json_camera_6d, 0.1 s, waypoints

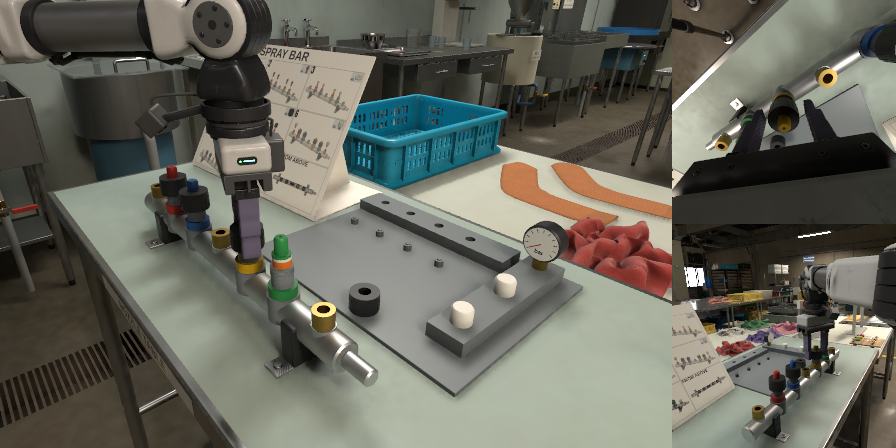R -103 12 519, -2 90 44, -31 -43 85, 54. Base. Camera 351, 1 -89 -45
{"arm": {"position": [-0.103, 0.012, 0.519], "rotation": [-0.950, 0.126, -0.286, -0.312, -0.427, 0.849], "gripper": 0.054}, "base": [0.000, 0.000, 0.000]}

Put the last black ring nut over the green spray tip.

{"arm": {"position": [-0.102, -0.011, 0.508], "rotation": [-0.951, 0.118, -0.285, -0.308, -0.429, 0.849], "gripper": 0.054}, "base": [0.000, 0.000, 0.000]}
